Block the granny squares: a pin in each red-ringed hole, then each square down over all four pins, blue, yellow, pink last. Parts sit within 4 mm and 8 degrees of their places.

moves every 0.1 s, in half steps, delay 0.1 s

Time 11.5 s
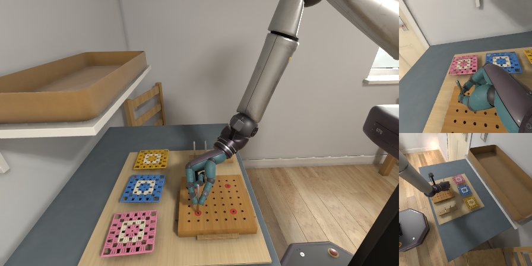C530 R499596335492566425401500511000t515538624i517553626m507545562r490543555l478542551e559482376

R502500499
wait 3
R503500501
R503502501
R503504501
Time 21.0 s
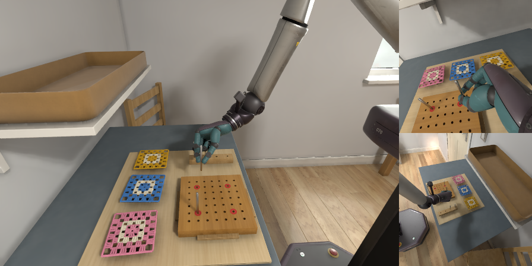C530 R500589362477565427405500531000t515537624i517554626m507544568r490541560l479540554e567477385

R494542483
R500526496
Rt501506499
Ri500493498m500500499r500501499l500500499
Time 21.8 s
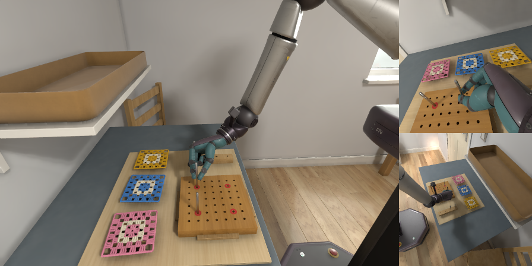C530 R498596358479564426404500527000t515537625i516553626m507544566r490542559l479540553e564482385

R518498510r500500499l500501499
R518498510
R514498507i501492497
Rt501508497m500500499
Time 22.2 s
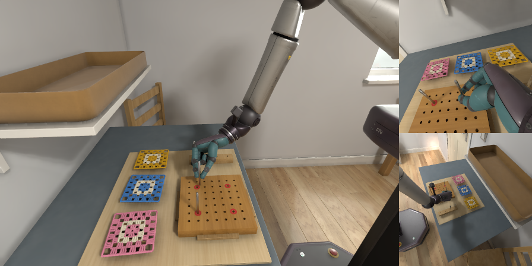C530 R501596360479564426404500528000t515537625i516553626m507544565r490542558l478541552e565482387

hold
Rr500501499
hold
Rl500500499
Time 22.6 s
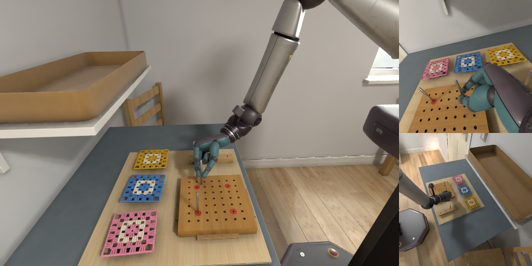C530 R501596360479564426404500528000t515537624i516553626m507544564r490543557l478541552e565482387

R502500499t502509498i502492497m500501499
R499502498r499500499
R499504498
R499506498
R501506497
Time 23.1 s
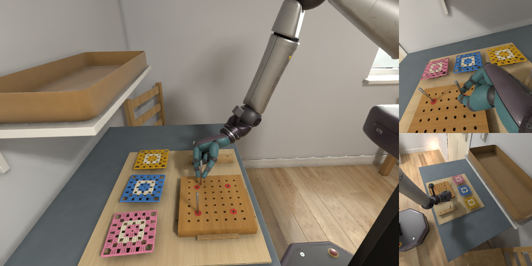C530 R501597360479564426404500527000t515538624i517554626m507545563r489543556l478541551e565482387

R502506499
R502504499
hold
hold
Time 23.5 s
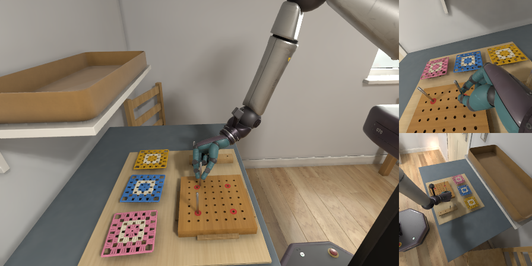C530 R501598360479564426404500527000t516537625i517553626m507545563r489543556l478541551e565483387

R502496499
R502490499
hold
hold
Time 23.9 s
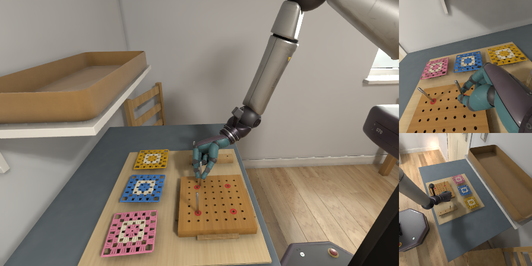C530 R501597360479564426404500528000t516537624i517554626m507545563r489543556l478541551e565482387

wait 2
R504500500
R507500501
R507502501
R504504500
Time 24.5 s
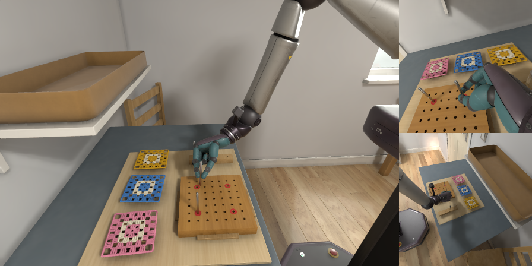C530 R501597360479564426404500527000t516537624i517554626m507545563r489543556l478541551e565482387

R502506499
R502506499
hold
hold
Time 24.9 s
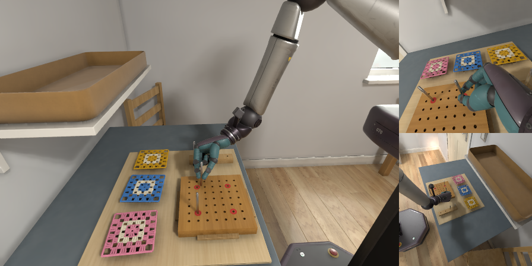C530 R501598360479564426404500527000t516537625i517554626m507545563r489543556l478541551e565483387

hold
R502496499
R502492499
R502490499
hold
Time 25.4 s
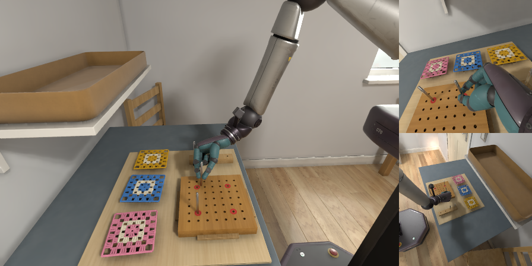C530 R501597360479564426404500528000t516537625i517554626m507545563r489543556l478541551e565482387

R502496499
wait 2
R497500499
R495502498
hold
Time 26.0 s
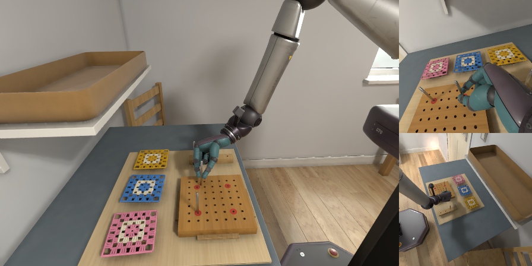C530 R501597360479564426404500528000t516537625i517554626m507545563r489543556l478541551e565482387

hold
R502502499
R502504499
R502506499
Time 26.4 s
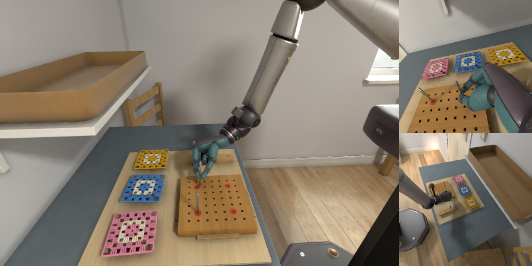C530 R501597360479564426404500527000t516537625i517554626m507545563r489543556l478541551e565483387

R502506499
hold
hold
hold
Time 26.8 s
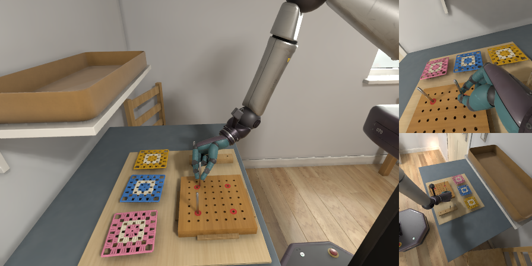C530 R500598360479564426404500527000t517537625i517553626m507545563r489543556l478541551e564484387

R503496501
R503492501
R503492501
R502494499
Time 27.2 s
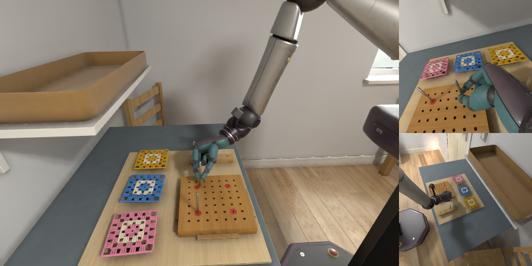C530 R501597360479564426404500528000t516537625i517554626m507545563r489543556l478541551e565483387

hold
hold
R504498500
R507498501
hold
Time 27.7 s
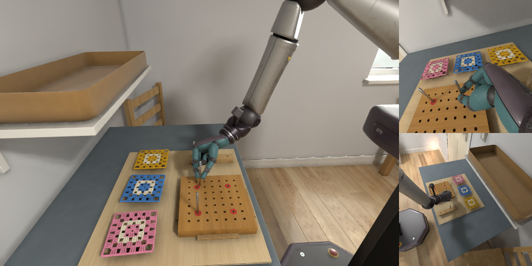C530 R501597360479564426404500528000t516537625i517554626m507545563r489543556l478541551e565483387

R504500500
R504502500
R502504499
R502504499
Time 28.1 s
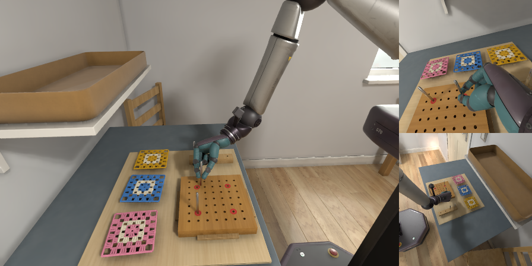C530 R501598360479564426404500528000t516537625i517554626m507545563r489543556l478541551e565483387

R502506499
hold
hold
hold
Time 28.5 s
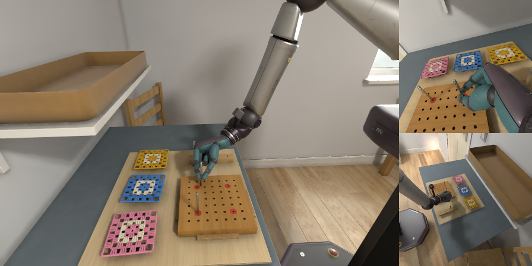C530 R501598360479564426404500527000t517537625i517553626m507545563r489543556l478541551e565483387

R502496499
R502492499
hold
R502494499
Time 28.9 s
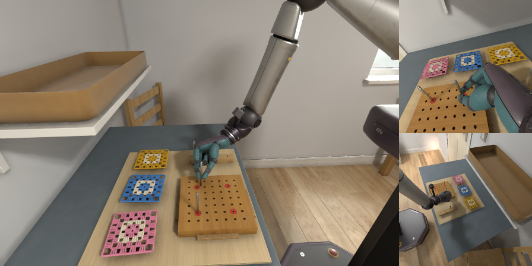C530 R501597360479564426404500528000t516537625i517554626m507545563r489543556l478541551e565483387

hold
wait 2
R505500502
R509500505
hold
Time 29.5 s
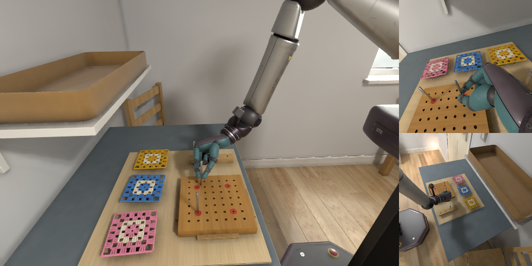C530 R502597360479564426404500528000t516537625i517554626m507545563r489543556l478541551e565483387

R505500502
R503502501
R503504501
R502506499
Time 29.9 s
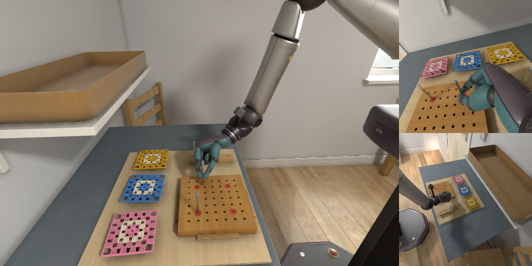C530 R502598361479564426404500528000t516537625i517554626m507545563r489543556l478541551e565483387

R502506499
hold
hold
hold
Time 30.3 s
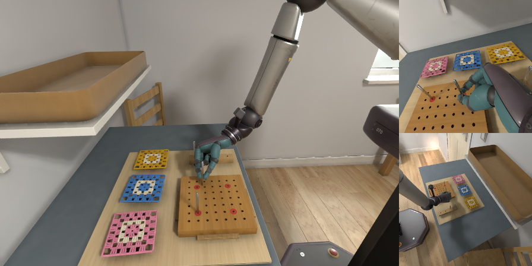C530 R502598361479564426404500528000t517537625i518553626m507545563r489543556l478541551e565484388

R502498499
R504492498
hold
R502494499
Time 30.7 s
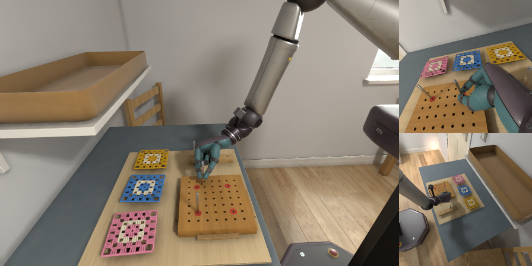C530 R502598361479564426404500528000t516537625i517553626m507545563r489543556l478541551e565483387

hold
hold
R497496497
R492496497
hold
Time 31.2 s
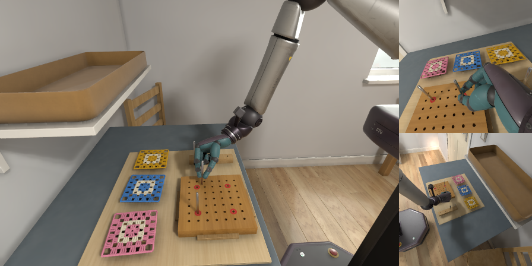C530 R501597361479564426404500528000t516537625i517553626m507545563r489543556l478541551e565483387

R497498497
hold
hold
hold
R499500498
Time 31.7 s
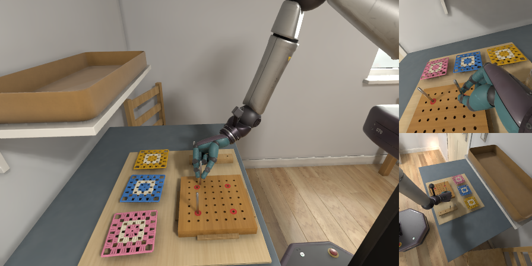C530 R501597360479564426404500527000t516537625i517553626m507545563r489543556l478541551e565483387

R499504498
hold
R502504499
R502504499
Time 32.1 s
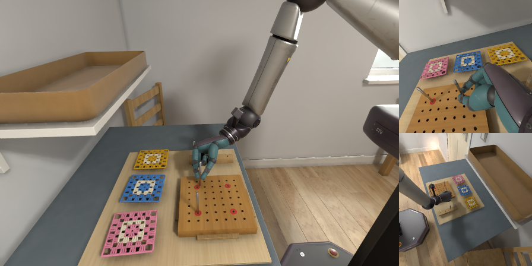C530 R501598360479564426404500527000t516537625i517553626m507545563r489543556l478541551e565483387

R502506499
hold
hold
hold
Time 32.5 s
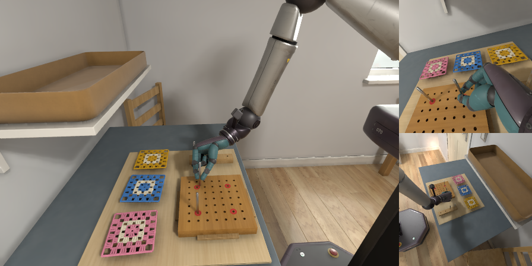C530 R500598360479564426404500527000t517537625i517553626m507545563r489543556l478541551e564484387

R502498499
R502494499
hold
hold
hold
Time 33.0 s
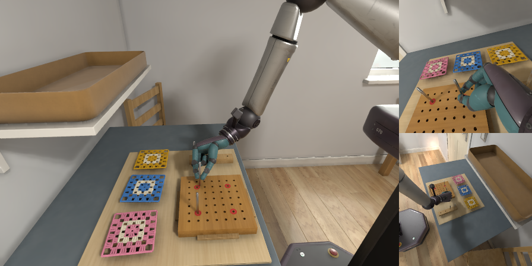C530 R500598360479564426404500528000t516537625i517553626m507545563r489543556l478541551e564483387

R504496500
R507496501
hold
hold
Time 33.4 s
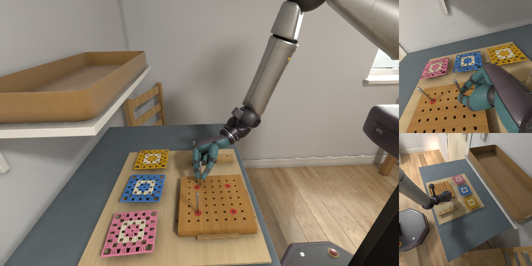C530 R501597360479564426404500528000t516537625i517553626m507545563r489543556l478541551e565483387

R504502500
R502504499
R502506499
R502506499
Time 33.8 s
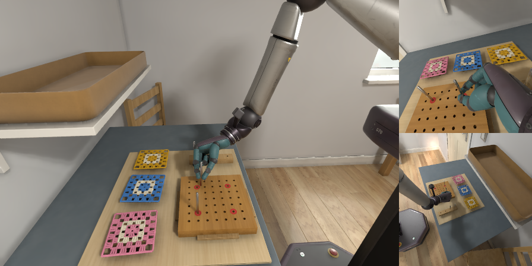C530 R501598360479564426404500528000t516537625i517553626m507545563r489543556l478541551e565483387

hold
hold
hold
R502496499
R502492499
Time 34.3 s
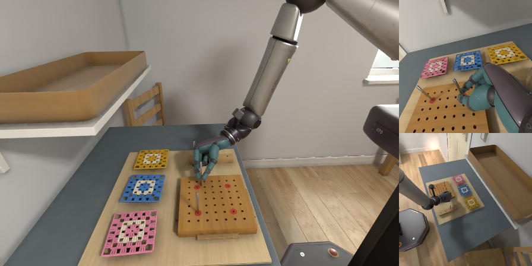C530 R501598360479564426404500528000t517537625i517553626m507545563r489543556l478541551e565484387

R497490497
R490492493
R487496491
R487500491
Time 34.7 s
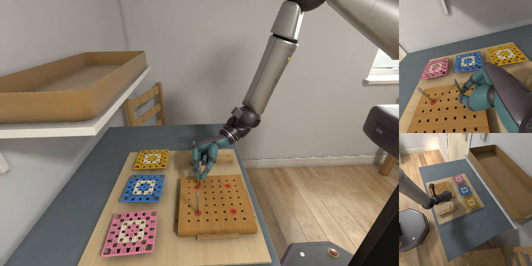C530 R500597360479564426404500527000t516537625i517553626m507545563r489543556l478541551e564483386

hold
R497500497
hold
hold
hold
